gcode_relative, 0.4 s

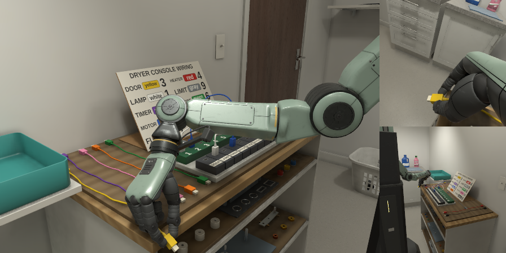R 506 -422 857, 0 32 -95, 100 -2 0, 2, tips 20 41 148, 21 72 150, 8 52 82, -13 49 73. Base. Camera 884 -50 1267, -73 -60 -32, -63 77 0

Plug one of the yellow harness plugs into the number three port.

G91 G1 X0.6 Y0.8 Z12.8 A-1.5 B-1.3 C0.5 S0.0
M100 (middle) 0.1 0.0 -3.8
M100 (ring) 0.0 0.8 -2.8
